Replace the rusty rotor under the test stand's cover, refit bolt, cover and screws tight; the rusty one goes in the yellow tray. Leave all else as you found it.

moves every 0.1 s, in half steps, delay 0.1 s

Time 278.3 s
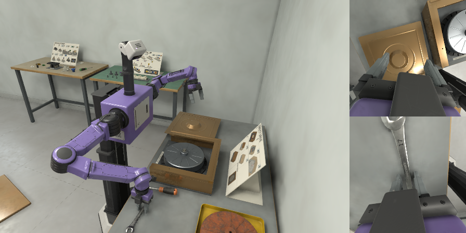C528 R467740444500600500407500538032e389655435 L547672629526593474430499428093e471657689

R500500500
hold
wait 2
R500484500
R500464500
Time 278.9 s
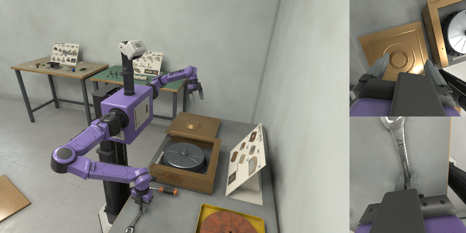C528 R467740444500600500407500538016e389655435 L547672629526593474430499428093e471657689

R500434500
R500414500
R500414500
R501424501
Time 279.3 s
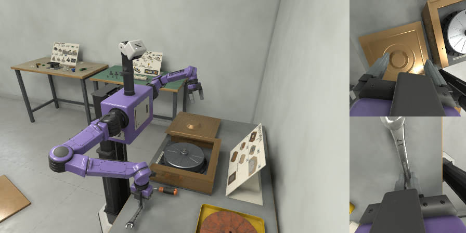C528 R467730444500600500407500538016e386655437 L547672629526593474430499428093e471657689

R504442502501492501500
R511450503500480500500
R521444505500462500500
R531430510500444500500
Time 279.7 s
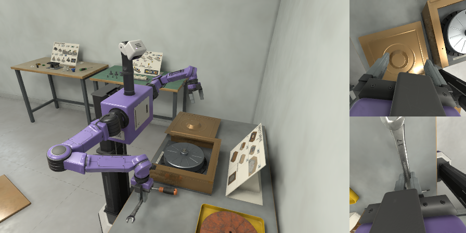C528 R468720445500600500405500532016e385655438 L547672629526593474430499428093e471657689

R540414517500426500500
R550406530500412500500
R556414552500406500500
R562430576500406500500
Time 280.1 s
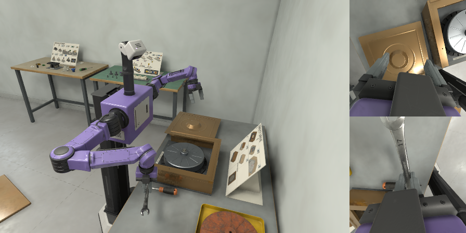C528 R474707448500600500400500493016e390654435 L547672629526593474430499428093e471657689

R565454606500408500500
R567474629500410500500
R567488644500412500500
R567496653500412500500e659468487
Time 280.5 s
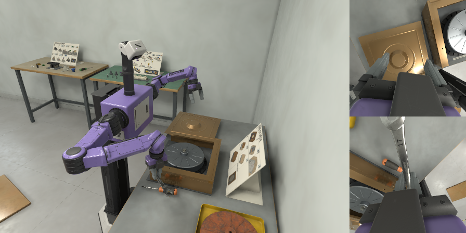C528 R484700464500600500416500445016e405650430 L547672629526593474430499428093e471657689

R567498656500412500500e668472500
R567500659501412499500e673478517
R562500660501410499500e678488537
R560500663501408499500
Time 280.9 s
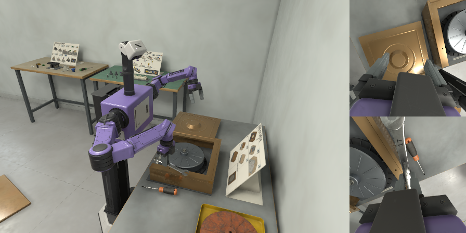C528 R495700488499600499451499413016e432645429 L547672629526593474430499428093e471657689

R555500664501404499500
R554500665504402499500e658508583
R551500665504400499500e649516600
R548502662504400499500e634524608
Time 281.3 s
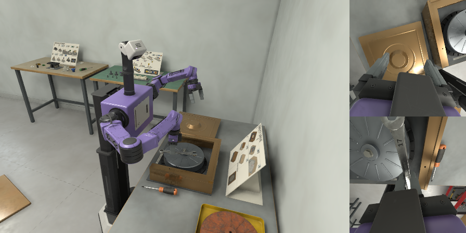C528 R503700513499600499502499400016e459644439 L547672629526593474430499428093e471657689

R545504649501398499500e617528613
R539510635501398499500e596538607
R536514611503398497500e571548592
R530522589503400497500e551558576
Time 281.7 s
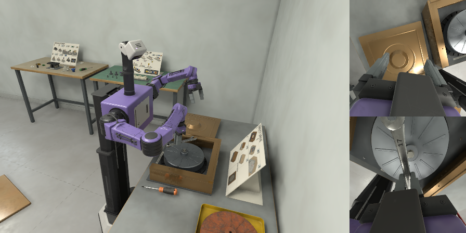C528 R510701536499600499555500416016e478648457 L547672630526593474430499428093e471657689

R525524566503406497500e536556562
R521524549501418499500e525552551
R517520533501436499500
R512516522501454499500
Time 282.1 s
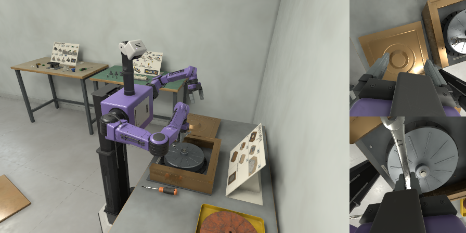C528 R514704547499600500588501453016e486656468 L547672629526593474430499428093e471657689

R508508512501472499500
hold
hold
R500500500
